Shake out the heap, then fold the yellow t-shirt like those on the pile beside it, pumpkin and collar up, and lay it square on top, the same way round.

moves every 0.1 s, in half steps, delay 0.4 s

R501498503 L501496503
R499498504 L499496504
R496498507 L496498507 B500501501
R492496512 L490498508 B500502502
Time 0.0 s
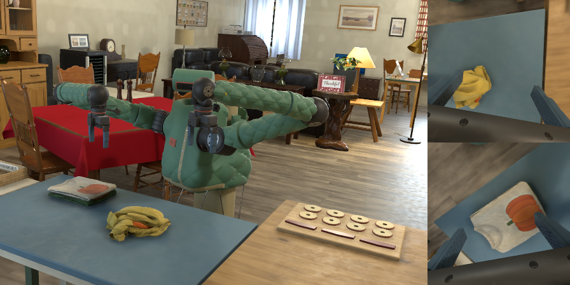C515 R382634730500600500569500427110e314596835 L495611654500600500569500427110e607578709

R490496515500502500500 L484496509500502500500 B500504504
R486498517 L481496511 B501505505
R483498522500504500500 L478496512500504500500 B501506506
R479498524 L472498513 B501507507
R476496529500504500500 L467496517499504502500 B501509509
R473496533 L463496519499504502500 B501510510
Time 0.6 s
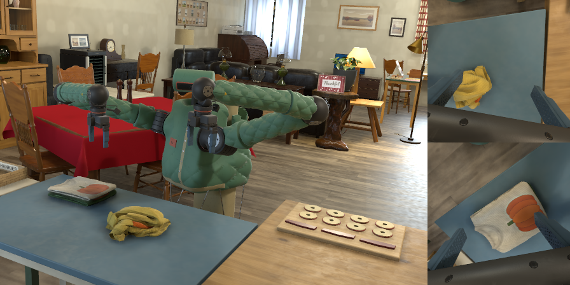C515 R382634730500600500569500427110e314597835 L495611655500600500569500427110e607576709

R471498536500504500500 L461496519500504500500 B501511510
R469498539500504500500 L457496522500504500500 B501512511
R462498542500506500500e484506545 L451496523500504500500 B501512513
R461496544500506500500 L448498523500506500500 B501513514
R462496547500506500500 L447496525500506500500 B502514514
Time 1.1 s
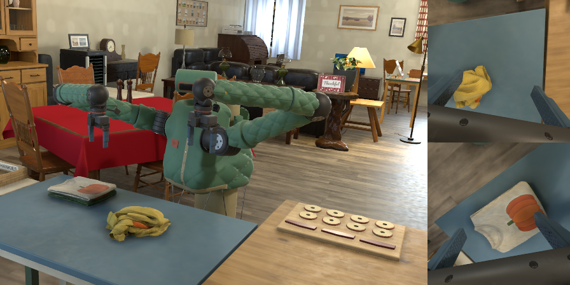C515 R382634730500600500569500427110e313598834 L495611654500600500569500427110e609571708

R461496548500506500500 L445496525499506502500 B502515514
R457498550500506500500 L440498525499506502500 B502516515
R456498552500506500500 L438496528500506500500 B501516516
R453498553500506500500e483512561 L437496530500506500500 B501517517
R453496555500506500500 L437496530500506500500 B502517517
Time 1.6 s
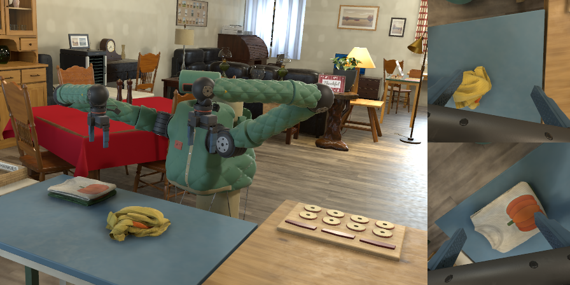C515 R382634730500600500568500427110e314600834 L495611654500600500569500427110e611562706

R452496557500506500500 L435496529499508502500 B502517517
R449498555500508500500 L432498529501508503500 B502518517
R448498559500508500500 L430498533502506501500 B502519518
R449496558500508500500 L432496529500506500500 B502518518
R449496558500506500500e489516567 L431496528500508500500 B501518518
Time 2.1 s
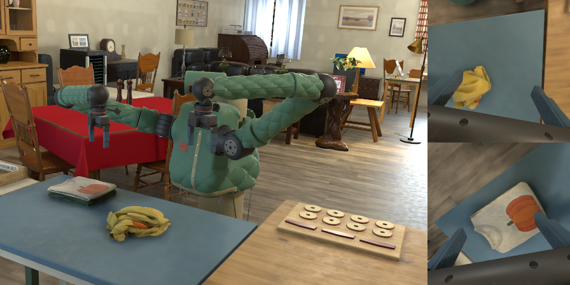C515 R382634730500600500569500427110e315603834 L495611654501600500569499427110e612552704

R449498558500506500500e491512568 L431496531499508502500 B502518518
R451498559500506500500 L431496531499506502500 B502518518
R453498555500508500500 L434498530500506500500 B502518517
R454498554502508501500 L436498527500506500500 B501517516
R453496553502506501500 L436496527500508500500 B502517517
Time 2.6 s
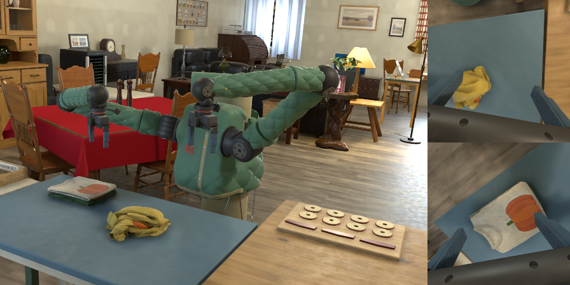C515 R382634730500600500569500427110e319606835 L495611654500600500569500427110e612544702

R457496550500506500500 L442498526502506501500 B502516516
R457498550500506500500 L442498526501506503500 B502516516
R461498548500506500500e497516558 L445498525499506502500 B501515515
R463496545500506500500e500512550 L448496523500506500500 B501514514
R465496542500506500500e499512548 L451496523500506500500 B501514513
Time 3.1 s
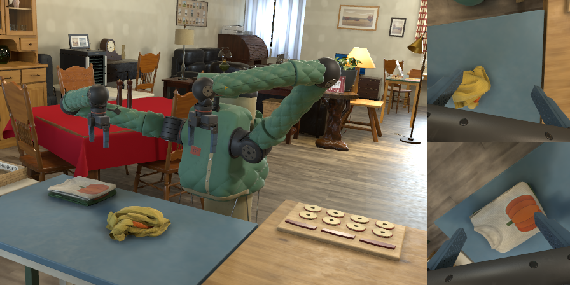C515 R382634729500600500569500427110e323611836 L495611654501600500569500428110e612537700

R467498538 L456498519 B501512512
R469498535501504503500 L459498518499504502500 B501512512
R473496533501504503500 L463498516500504500500 B501510511
R478496529500504500500 L468498515502504501500 B501509509
R481496526500504500500 L471498512502504501500e471506476 B501508508
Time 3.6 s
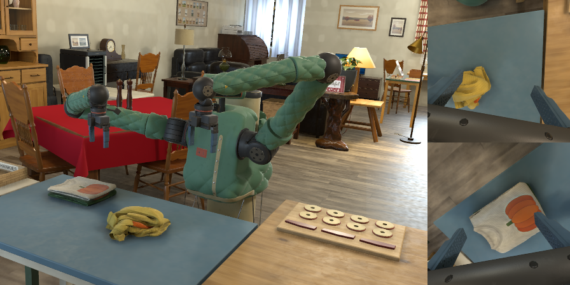C515 R382634730501600500569499428110e327615837 L496611654501600500569499428110e612532699

R482498524 L475498512e478512471 B501508507
R488496518500502500500 L482500509500502500500e481514471 B501507506
R490496515500502500500 L487498508e482510476 B501505505
R492498512 L491496506499502502500e484508480 B501503504
R494498508 L491496506e487506484 B500502502
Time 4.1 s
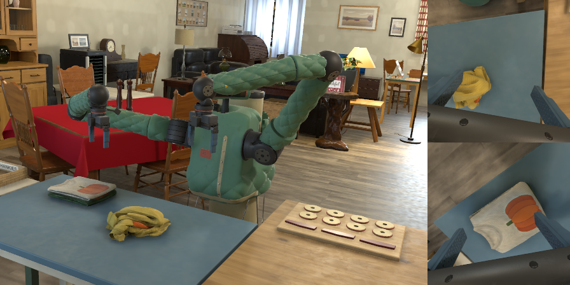C515 R382634729500600500569500428110e331618837 L496611654500600500569500428110e613532696

hold
hold
R503496502 L504498501
hold
hold
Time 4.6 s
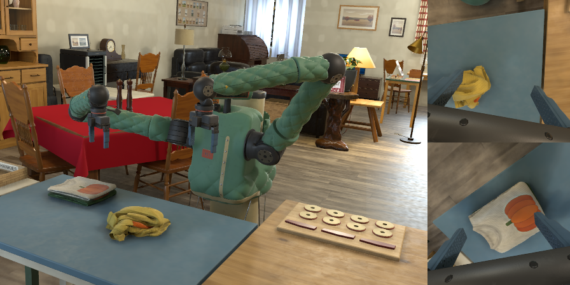C515 R382634729500600500569500428110e332619837 L496611654500600500569500428110e615533694

hold
L497508501500498500500e485508483
L489520498500496500496e478514471
L476542493500492500500e467526452
L463558490500488500493e460538435
L456572490500484500500e455550424
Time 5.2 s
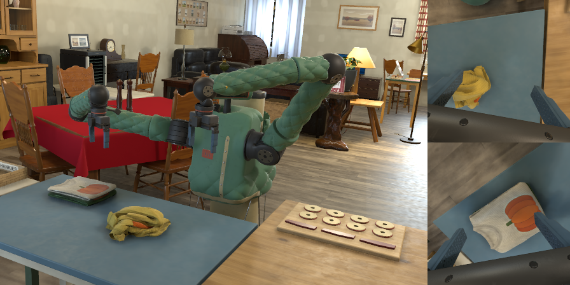C515 R382634730500600500569500428110e332619838 L496611654500600500569500428110e615534693

L455572489499484502497e455558420
L456572490499486502500e455566420
L456572490502486501497e455572420
L456572490502484501500e452580420
L455574489499484502497e453590418
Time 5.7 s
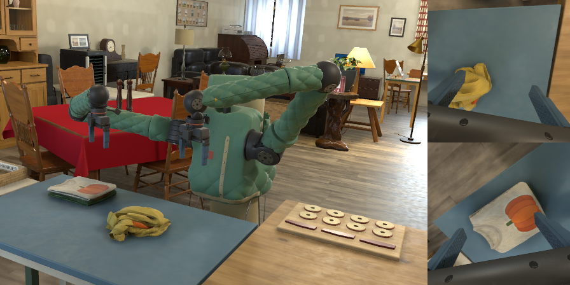C515 R382634729500600500569500428110e332619837 L486627652500600500577499436100e607543679

L455574489499484502500e453600418
L455572489499486502497e455606424
L456570490500486500500e455616424
L460566492500486500500e459620432
L471548493501488503500e468598450
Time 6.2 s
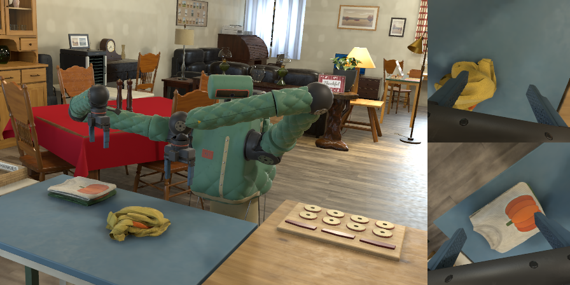C515 R382634729500600500569500428110e332619838 L474646649500600500585500447094e597563660

L482532495e477574466
L493510500499496502500e483540482
hold
L502498501
hold
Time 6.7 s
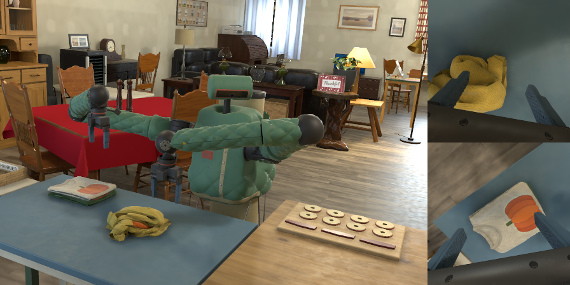C515 R382634729500600500569500428110e332619838 L464661646500600500590500456091e590587646

hold
hold
L503496502
L505494503
L505496503500502500500
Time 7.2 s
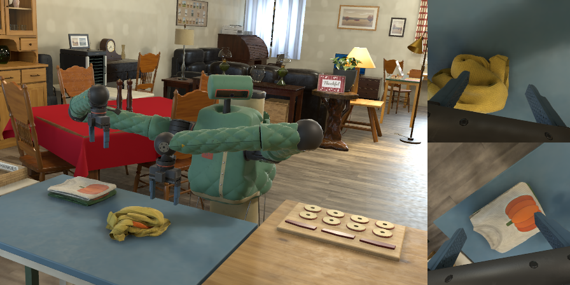C515 R382634729500600500569500428110e332619838 L464662646500600500590500457091e589589645

hold
L503498499
hold
L509494501e494496501
L521492504e505476511
L540484508e525468517
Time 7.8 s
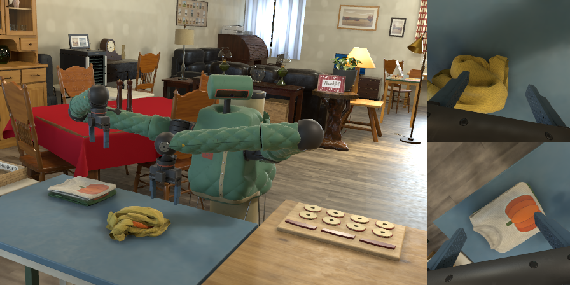C515 R382634729500600500569500428110e332619838 L464661647500600500590500456091e590589645

L564476512e549472521
L584470515e567462530
L593470516e574468533
L594468517500500500497e579484529
L593470516e583504524
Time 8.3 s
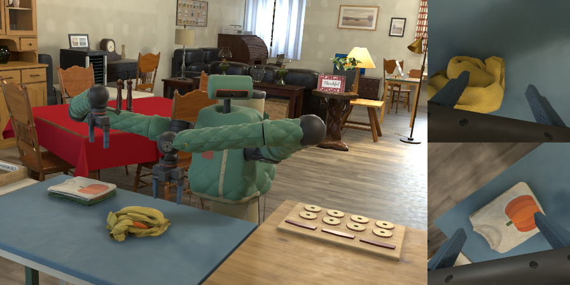C515 R382634729500600500569500428110e332619838 L469660647500600500590500456091e597582649

L593470516e584510525
L593470516e583514527
L594468517e585518531
L594468517e584522532
L593470516e580524534
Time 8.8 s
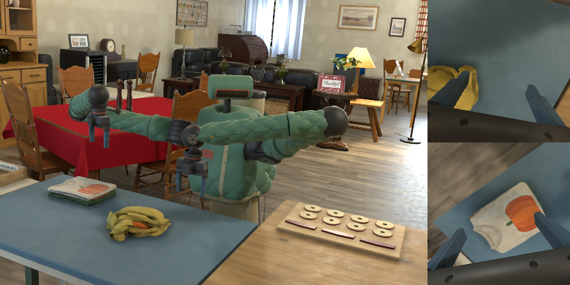C515 R382634730500600500569500428110e332619838 L492652651499600499590500456088e620578658

L593470516e579526536
L593470516e580530539
L593468516e578534542
L594470517e577540544
L593470516e572542543
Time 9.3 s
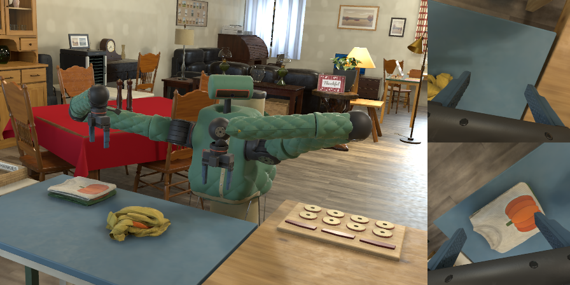C515 R382634729500600500569500428110e332619838 L516645655499600500590500456088e644584668

L594468517501498498497e571546545
L593468516501500498497e567550544
L593468516e564554545
L591470515e559556544
L590472517
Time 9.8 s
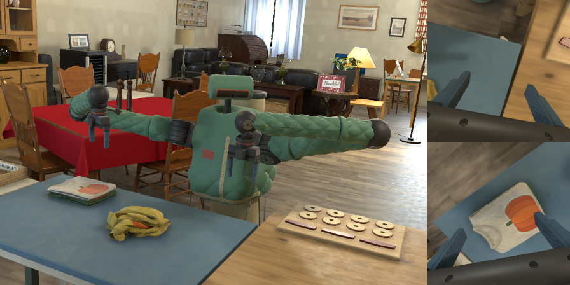C515 R382634729500600500569500428110e332619838 L539638659499600500590500456088e666595680

L587472514
L573474513
L551480510
L532486507
hold
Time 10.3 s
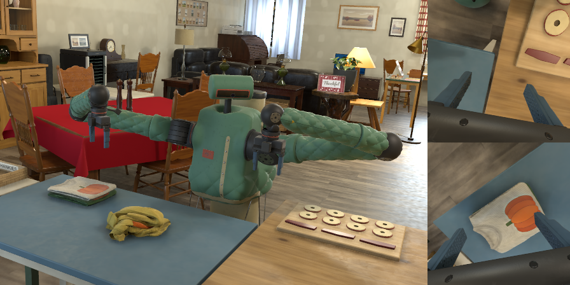C515 R382634729500600500569500428110e332619838 L563631663499600500590501456085e682610693

hold
hold
hold
hold
L499496504
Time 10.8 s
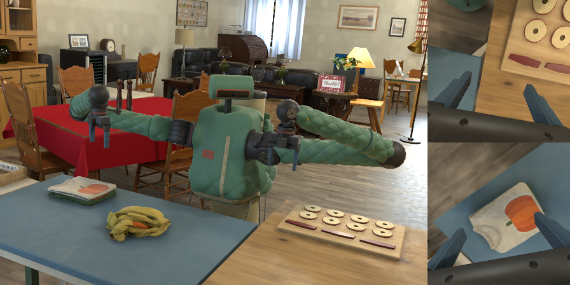C515 R382634729500600500569500428110e332619837 L572628664500600500590500456085e686616697

hold
hold
hold
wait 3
L502498501499498502500
hold
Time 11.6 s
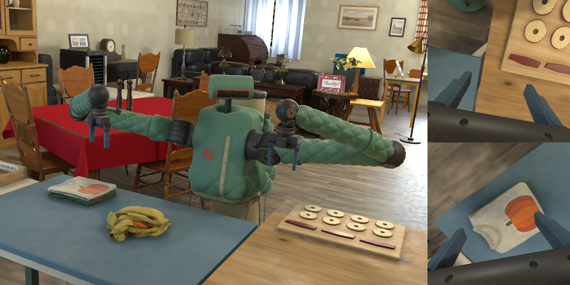C515 R382634729500600500569500428110e332619837 L572627664500600500590500456085e686615697

L503496502
L504496501501500503500
L504496501501498503500
L506498499501498503500
L506498499
L506498499501498503500
L506496499499498504500e503498507
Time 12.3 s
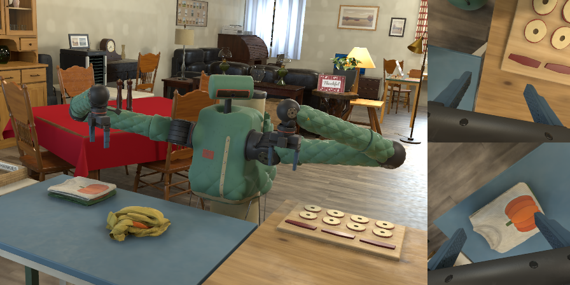C515 R382634729500600500569500428110e332619838 L573627664498600500590502457085e687617698

L508496498499498504500
L508496498499498504500
L508498498501498506500
L507498497501498506500
L507498497499496504500e506504506
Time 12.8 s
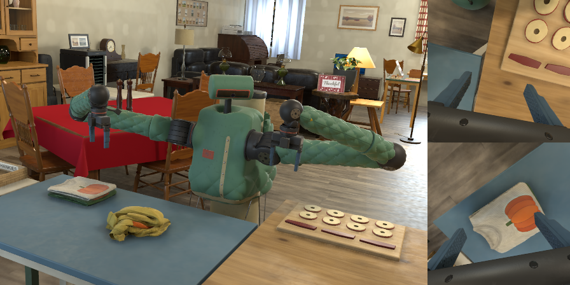C515 R383634729500600500569500428110e332619837 L574627663496600500591504458085e688618700

L508498498499496504500e506502509
L508496498501498506500e504502508
L508498496500498507500e504512505
L508498496500498507500e507514507
L508498496502498508500e504514505
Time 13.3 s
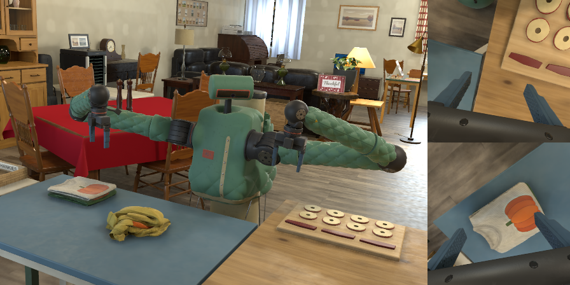C515 R383634729500600500569500428110e332619837 L576627662491600500592508461085e690621702

L508498496502498508500e504514505
L506500494500498507500e504512505
L506498494500498507500e502510504
L506498494501498510500e502518504
L504500493501498510500e503520507
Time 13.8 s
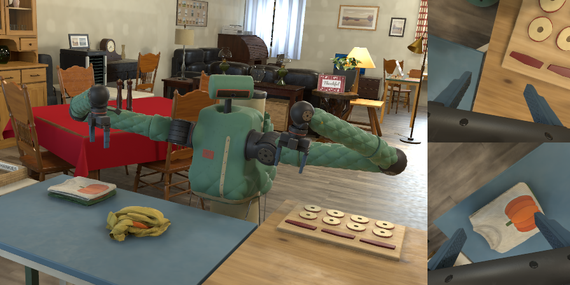C515 R383634729500600500569500428110e332619837 L578627660485599501592515463085e692626704

L503500495501498510500
L502498494501498510500
L502500494501500510500
L500500493501500510500
Re499502494 L497500493502500511500e498522496
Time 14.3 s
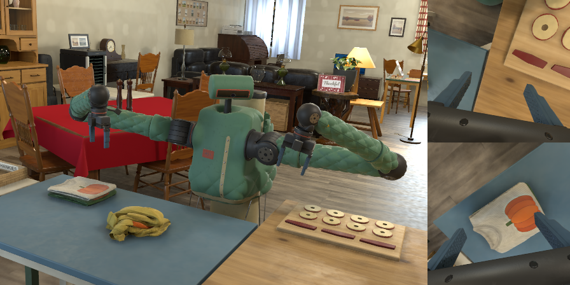C515 R383634729500600500569500428110e332619837 L579628658477597502591522464085e693632705

L496500492502500511500
L494500491501500513500e494528491
L492500490501500513500e494526491
L491500492499502512500e496526492
L488498492499502512500e492524487
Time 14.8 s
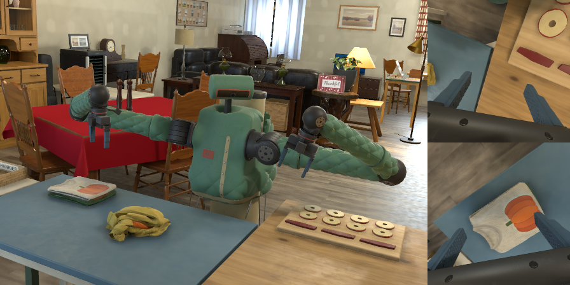C515 R383634729500600500569500428110e332619837 L579629656469595503589530465085e693639706

L484500492501502513500e490522486
L482498491501504513500e490518486
L482496491499504512500e490516486
L481498492499504512500e488518485
L479494491499504512500e486514481
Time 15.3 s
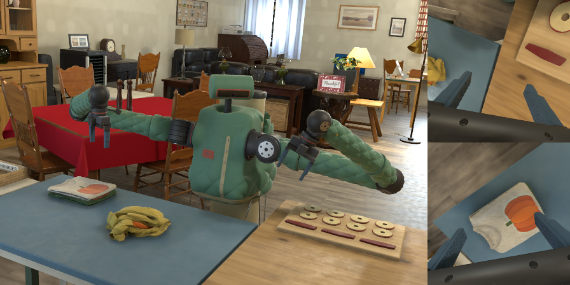C515 R383634729500600500569500428110e332620837 L577629653459591504585540464085e691648703

L475494491501504513500e482518476
L472496491501506510500e486512478
L471492493501506510500e482510476
L468490493499506512500e477518470
L466490494499506512500e477516470
